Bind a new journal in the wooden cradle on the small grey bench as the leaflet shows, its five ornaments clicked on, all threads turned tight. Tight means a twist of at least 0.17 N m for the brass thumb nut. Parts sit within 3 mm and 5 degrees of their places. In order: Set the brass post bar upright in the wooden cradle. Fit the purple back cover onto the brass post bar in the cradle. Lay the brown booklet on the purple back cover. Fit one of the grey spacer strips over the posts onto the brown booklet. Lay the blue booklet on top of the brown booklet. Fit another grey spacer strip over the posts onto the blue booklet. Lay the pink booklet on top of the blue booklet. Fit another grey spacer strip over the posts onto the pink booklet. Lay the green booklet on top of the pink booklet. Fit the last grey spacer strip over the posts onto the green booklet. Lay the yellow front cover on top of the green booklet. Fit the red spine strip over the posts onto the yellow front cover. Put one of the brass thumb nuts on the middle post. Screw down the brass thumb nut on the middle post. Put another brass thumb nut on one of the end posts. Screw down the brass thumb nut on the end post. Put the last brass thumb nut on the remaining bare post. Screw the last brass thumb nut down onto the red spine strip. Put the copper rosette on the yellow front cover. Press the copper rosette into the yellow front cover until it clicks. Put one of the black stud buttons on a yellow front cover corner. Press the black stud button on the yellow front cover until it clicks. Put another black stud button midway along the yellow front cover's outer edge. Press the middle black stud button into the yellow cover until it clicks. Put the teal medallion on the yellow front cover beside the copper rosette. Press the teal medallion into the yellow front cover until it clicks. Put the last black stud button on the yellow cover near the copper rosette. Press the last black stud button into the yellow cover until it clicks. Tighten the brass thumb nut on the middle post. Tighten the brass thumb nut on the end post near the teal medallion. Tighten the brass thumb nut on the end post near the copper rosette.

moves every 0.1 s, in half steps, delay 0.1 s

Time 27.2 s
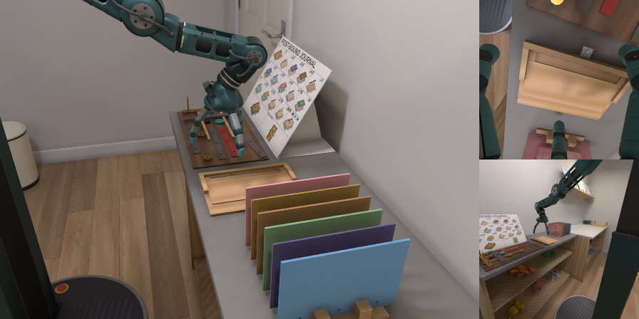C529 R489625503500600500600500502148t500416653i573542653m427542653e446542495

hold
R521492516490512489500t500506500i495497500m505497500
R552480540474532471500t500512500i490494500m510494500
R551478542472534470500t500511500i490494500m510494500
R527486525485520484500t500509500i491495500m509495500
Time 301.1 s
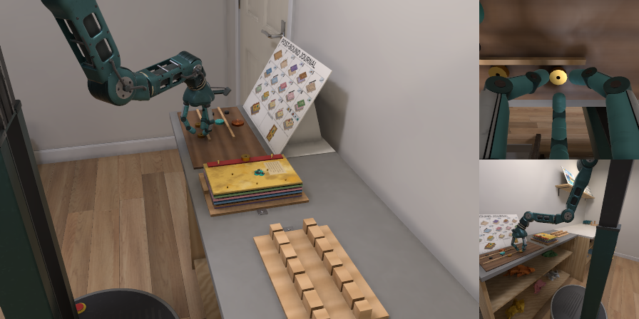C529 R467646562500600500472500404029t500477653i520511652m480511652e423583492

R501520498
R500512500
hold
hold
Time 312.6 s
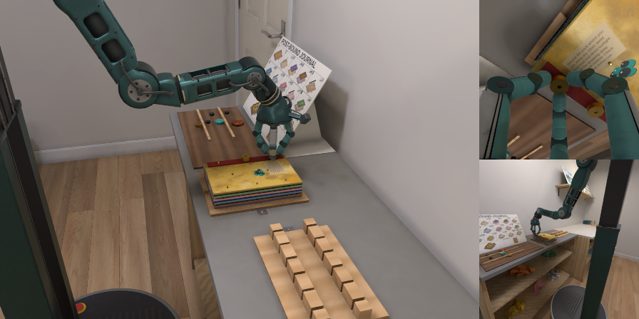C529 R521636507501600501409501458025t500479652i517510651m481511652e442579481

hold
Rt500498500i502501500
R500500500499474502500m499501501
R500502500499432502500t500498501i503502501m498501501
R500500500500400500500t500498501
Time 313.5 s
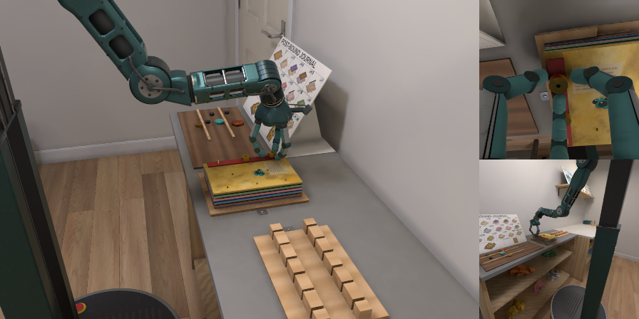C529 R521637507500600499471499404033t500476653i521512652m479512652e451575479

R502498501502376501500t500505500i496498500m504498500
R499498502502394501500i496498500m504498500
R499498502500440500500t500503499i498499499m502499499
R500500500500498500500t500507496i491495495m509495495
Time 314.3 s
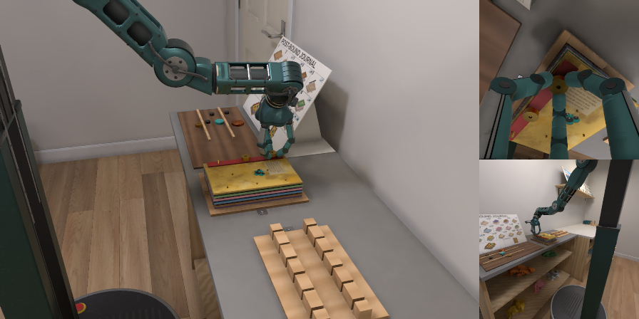C529 R521637507500600500524500403019t500482652i515509651m484509651e461568480

R500498500500624500500t500513494i486492492m515491491
R500498500501622498500t500508497i491495496m509495496
R498498499499616497500t500501500i499499500m502499500
R500498500499604497500t500499500i501501500m499500500
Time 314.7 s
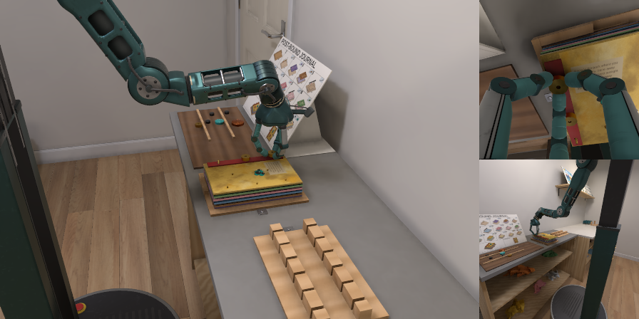C529 R521637507499600500440499420019t500482652i514508651m484509651e446577480

R500498500501564498500t500498500i502501500m499501500
R500498500500518500500t500498499m499501499
R500502500499462502500t500497500i502501500m499501499
R500502500499418502500t500497500i503502500m497502499
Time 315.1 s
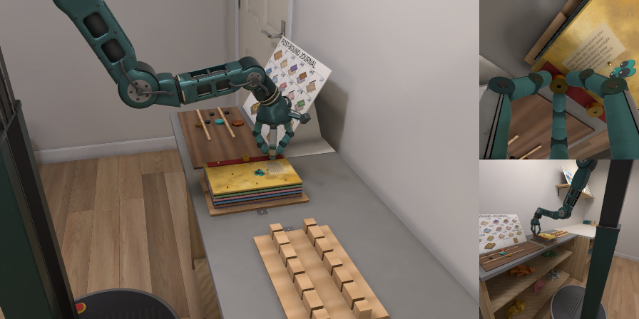C529 R521636507500600500410500456024t500480652i517510651m482511652e442579481

R500502500500392500500m498501500
R500500500500382500500t500500501i501501501m499501501
R502500501500378500500t500504500i498499501m502499501
R502498501502374501500t500504500
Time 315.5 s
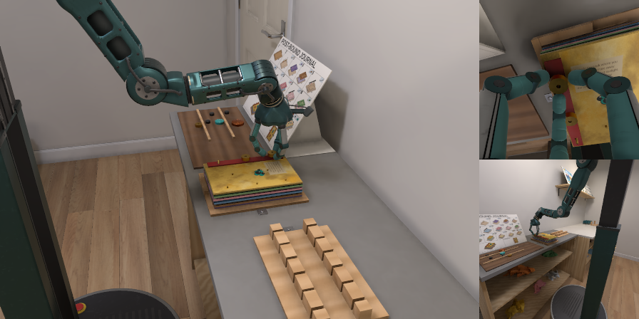C529 R521637507500600499458499409029t500477652i519511652m479512652e449576479

R502498501502374501500t500505500i496498500m504498500
R502498501502378501500t500499500i497498500m504498500
R499498502502412501500t500501500i499500500m502499500
Rt500505497i494497497m505497497
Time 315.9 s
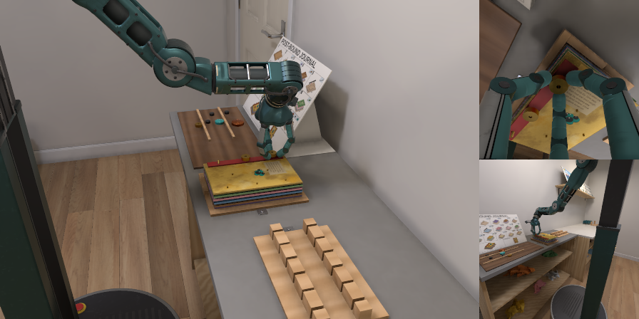C529 R521637507500600500544500410023t500480653i516509652m482510652e465565481

R498500499498526499500t500511495i487493493m512493493
R500500500498582499500m512493493
R500500500500614500500
R498500499502624501500t500511495i488493493m512493493
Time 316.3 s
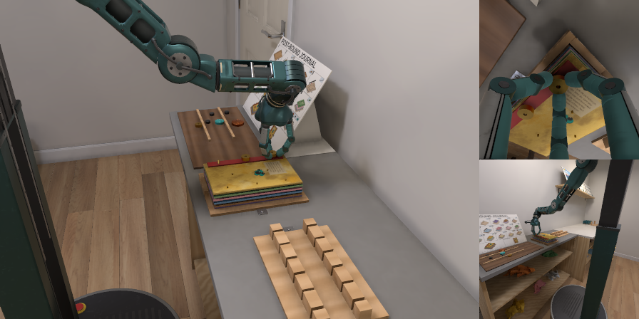C529 R521637507500600499536499407019t500482651i515508652m484509651e463566481

R498498499500624500500t500512495i486492492m514492493
R498500499500624500500
R498500499501620498500t500505498i494496497m506496497
R498498499499614497500t500499500i501500500m499500500
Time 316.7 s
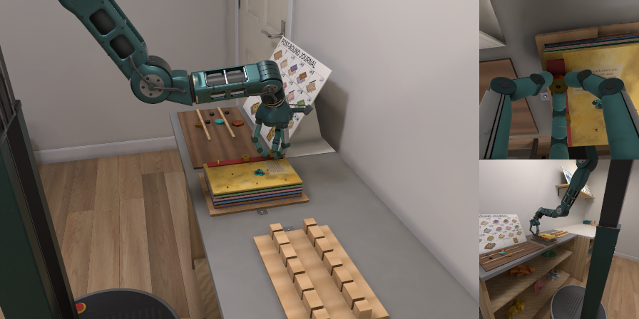C529 R521637507499600500451499413018t500482652i514508651m484509651e448577479

R500498500501590498500t500499500
R502500501500548500500t500499500i502501500m498501500
R500500500500494500500t500498500i502501500
R500500500499442502500t500496500i503502500m497502500
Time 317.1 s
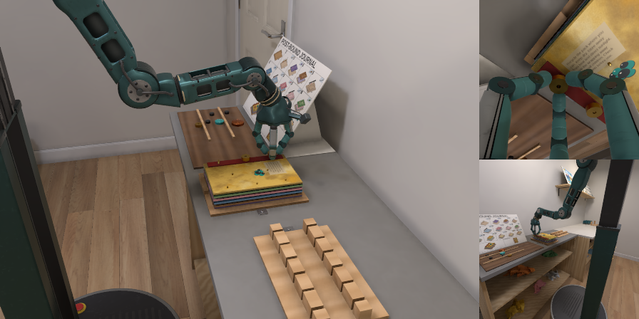C529 R521636507500600501410500457023t500480652i516509652m482510652e442579481

R500502500499406502500
R502500501500386500500t500497500i504502500
R502500501501380498500t500503501i498499501m502499501
R502498501501376498500
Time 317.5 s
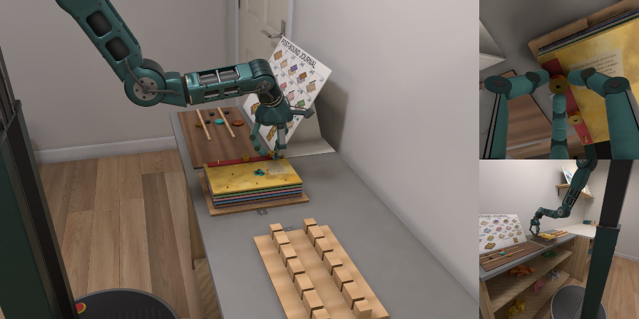C529 R521637507499600499447499415030t500476652i519511652m479512652e447577480

R502500501500376500500t500505500m504498500
R502500501502376501500t500504500i497498500m505497500
R499498502501388503500t500505498i494497498m506497498
R499498502500430500500t500511495i488493493m512493494
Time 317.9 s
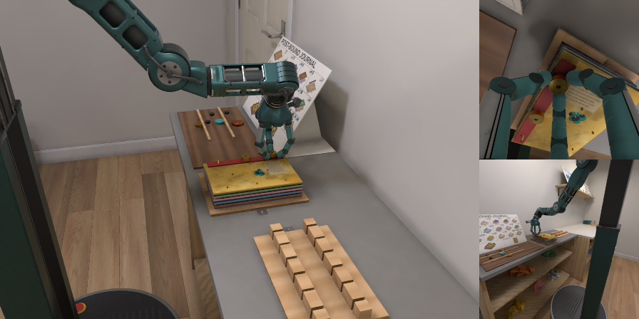C529 R521637507501600500532500405023t500480653i517510653m483510653e463567480

R500498500500484500500t500514493i483490490m517490490
R500498500500550500500t500510495i487492492m513493492
R501498498500598500500t500507497i490495495m509495495
R501498498500620500500m509495495
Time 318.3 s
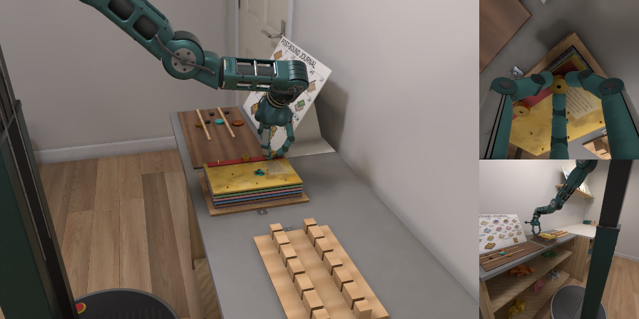C529 R521637507500600500547500412019t500483652i515509652m484509652e466564481

R500498500500624500500t500510495i488493493m512493493
R500498500500626500500t500512494i485492492m515492492
R501498498501624498500t500509496i489494494m511494494
R499498497501616498500t500502499i497498498m503498498
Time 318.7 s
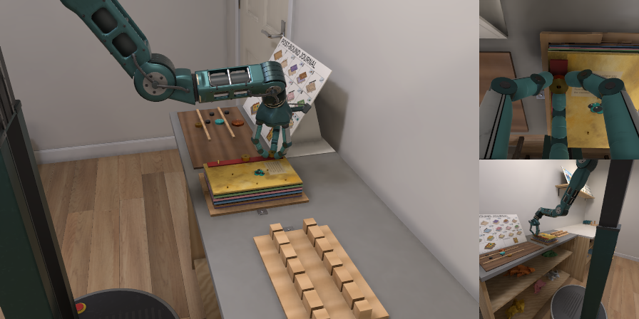C529 R521637507499600500463499407019t500482652i515509652m484509652e450576479

R500498500499608497500t500499500i501500500m499500500
R500498500500574500500t500498500i502501500m499501500
R500498500500532500500t500498500i502501500m499501500
Rt500497500i502501500m498501500
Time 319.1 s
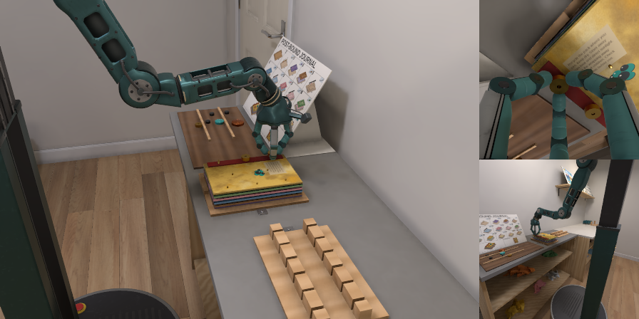C529 R521636507500600500411500455023t500481652i516509652m482510652e442579481

Rt500495500i505503500m496502500
Rm495503500
Rt500497500m497502500
Rm499500500
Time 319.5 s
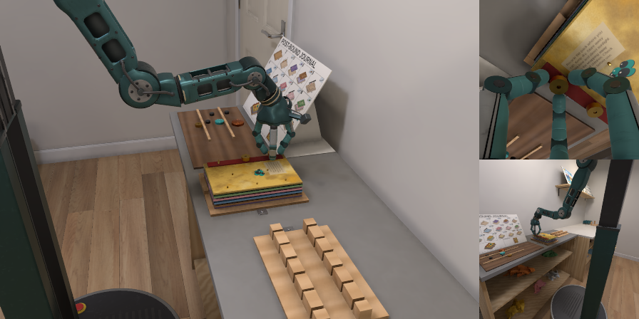C529 R521636506500600500409500457031t500476652i520512652m479512652e442579481

Rt500499500
R500500500500484500500i501501500
R500500500500446500500
R500500500500410500500
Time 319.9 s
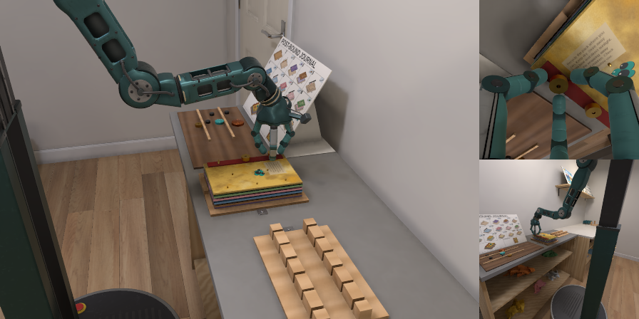C529 R521637507500600500413500450035t500474652i522513652m478513652e442579481

R503500499500388500500
R503500499500380500500t500502500i498499500m502499500
R502500501500376500500t500504500i497498500m504498500
R502498501502376501500t500504500
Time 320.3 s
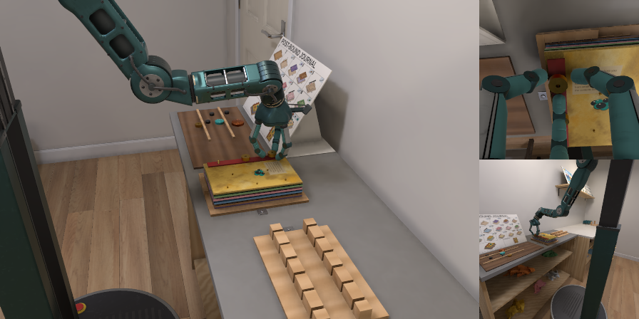C529 R521637507500600499475499403033t500475652i522513652m478512652e450576479

R504498502502376501500t500504500i497498500m504498500
R501498503502384501500t500504500i497498500m504498500
R499498502502424501500t500504500i497498500m504498500
R500498500500478500500t500503500i496498500m501500500
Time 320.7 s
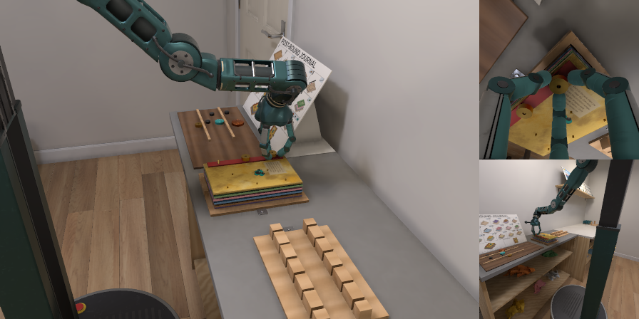C529 R521637507500600500555500417024t500481652i518510652m482510653e466564481

R501500498498544499500t500502499i497498499m504497498
R501502498498596499500t500506497i493496496m509495495
R499500497500620500500
R500500500501624498500t500508496i493496496m510494495
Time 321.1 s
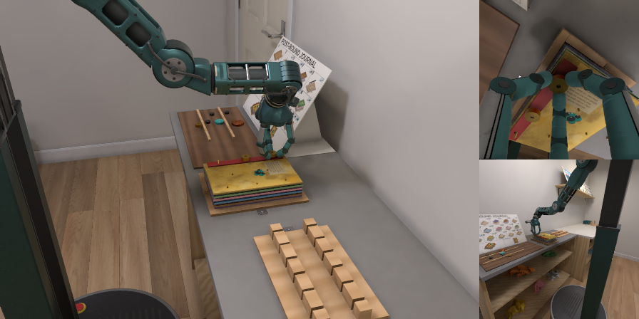C529 R521637507500600499519499402020t500481652i515509651m484509652e462567480

R500500500501624498500t500509496i491495496m511494495
R501498498501624498500t500507497i493496497m509495496
R501498498501618498500t500502499i498499499m503498499
R500498500501610498500t500499500i501500500m499500500
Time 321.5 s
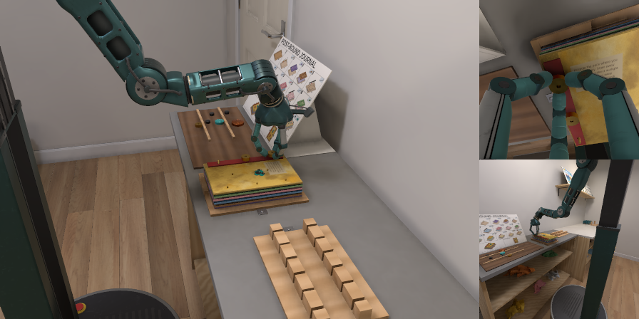C529 R521637507500600500429500429020t500481652i515509651m484509652e445578480

R500498500501578498500t500498500i502501500m499501500
Rt500498500i502501500m498501500
R500502500499478502500t500497500i502501500m498501499
R500502500499428502500t500496500i503502500m497502499
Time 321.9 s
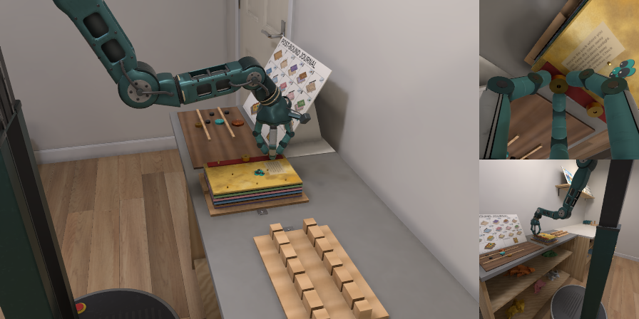C529 R521636507501600500410501456024t500479652i517510651m482511652e442580481

R500502500500398500500t500496500i503502500m497502500
R500500500500384500500i503502500
R502500501500378500500t500504500i498499501m503498501
R502498501500376500500t500504500i498499501
